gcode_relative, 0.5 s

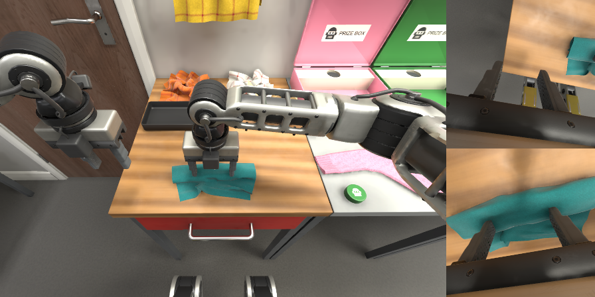R 372 25 830, 0 1 -100, 0 -100 -1, 80. L 342 231 913, 0 0 -100, 0 -100 0, 52. Base. Head 0 52. Camera 115 0 1248, 62 0 -79, 0 -100 0

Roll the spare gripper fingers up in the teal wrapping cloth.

T1 G91 G1 X13.0 Y0.1 Z-0.5
